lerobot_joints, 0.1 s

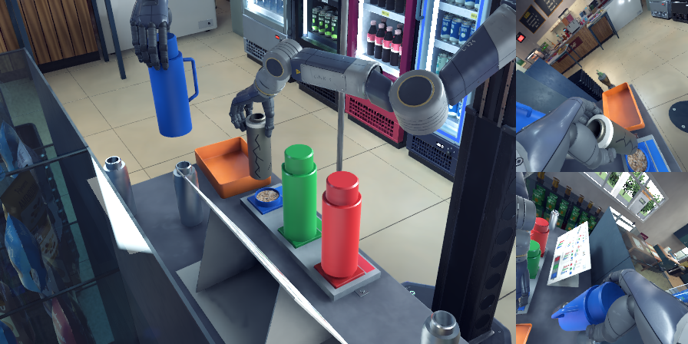R joints 34 94 -77 32 115 -84 -65, 656 -277 426, 0 0 -100, 45 89 0, 69, tips 16 5 125, 21 89 125, 4 89 125, -12 81 122, -27 84 109. L joints -14 60 -66 56 61 -55 -14, 468 -227 218, 0 0 -100, -26 97 0, 51, tips 15 -13 125, 21 -79 126, 3 -78 126, -12 -72 122, -27 -73 109. Torso joints 796. Base. Camera 955 800 844, -35 -75 -55, -89 46 -6
{"right_j1.pos": 34.1, "right_j2.pos": 93.5, "right_j3.pos": -77.1, "right_j4.pos": 32.3, "right_j5.pos": 114.5, "right_j6.pos": -83.6, "right_j7.pos": -64.7, "right_grip.pos": 72, "right_thumb_x.pos": 15.5, "right_thumb_y.pos": 5.1, "right_thumb_z.pos": 124.6, "right_index_x.pos": 21.2, "right_index_y.pos": 89.1, "right_index_z.pos": 125.3, "right_middle_x.pos": 4.0, "right_middle_y.pos": 88.7, "right_middle_z.pos": 125.0, "right_ring_x.pos": -12.5, "right_ring_y.pos": 81.3, "right_ring_z.pos": 121.7, "right_little_x.pos": -27.2, "right_little_y.pos": 83.9, "right_little_z.pos": 109.3, "left_j1.pos": -14.5, "left_j2.pos": 60.1, "left_j3.pos": -66.1, "left_j4.pos": 56.3, "left_j5.pos": 60.8, "left_j6.pos": -54.6, "left_j7.pos": -13.8, "left_grip.pos": 53, "left_thumb_x.pos": 15.3, "left_thumb_y.pos": -12.9, "left_thumb_z.pos": 124.6, "left_index_x.pos": 21.1, "left_index_y.pos": -78.9, "left_index_z.pos": 125.6, "left_middle_x.pos": 3.4, "left_middle_y.pos": -78.1, "left_middle_z.pos": 125.6, "left_ring_x.pos": -12.4, "left_ring_y.pos": -71.8, "left_ring_z.pos": 121.7, "left_little_x.pos": -27.4, "left_little_y.pos": -73.3, "left_little_z.pos": 109.2, "t1.pos": 796.5, "forward.pos": 0.0, "left.pos": 0.0, "turn_left.pos": 0.0}

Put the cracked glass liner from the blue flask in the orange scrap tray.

{"right_j1.pos": 34.1, "right_j2.pos": 93.5, "right_j3.pos": -77.1, "right_j4.pos": 32.4, "right_j5.pos": 114.5, "right_j6.pos": -83.6, "right_j7.pos": -64.6, "right_grip.pos": 56, "right_thumb_x.pos": 16.0, "right_thumb_y.pos": 30.9, "right_thumb_z.pos": 122.4, "right_index_x.pos": 20.3, "right_index_y.pos": 72.9, "right_index_z.pos": 124.9, "right_middle_x.pos": 4.5, "right_middle_y.pos": 80.5, "right_middle_z.pos": 124.1, "right_ring_x.pos": -12.3, "right_ring_y.pos": 79.7, "right_ring_z.pos": 121.7, "right_little_x.pos": -27.2, "right_little_y.pos": 83.9, "right_little_z.pos": 109.3, "left_j1.pos": -25.3, "left_j2.pos": 63.4, "left_j3.pos": -63.5, "left_j4.pos": 44.6, "left_j5.pos": 61.7, "left_j6.pos": -51.4, "left_j7.pos": -14.1, "left_grip.pos": 38, "left_thumb_x.pos": 16.2, "left_thumb_y.pos": -33.8, "left_thumb_z.pos": 121.5, "left_index_x.pos": 20.5, "left_index_y.pos": -64.9, "left_index_z.pos": 123.6, "left_middle_x.pos": 4.0, "left_middle_y.pos": -70.2, "left_middle_z.pos": 123.7, "left_ring_x.pos": -12.4, "left_ring_y.pos": -71.7, "left_ring_z.pos": 121.8, "left_little_x.pos": -27.3, "left_little_y.pos": -73.9, "left_little_z.pos": 109.2, "t1.pos": 796.6, "forward.pos": 0.0, "left.pos": 0.0, "turn_left.pos": 0.0}
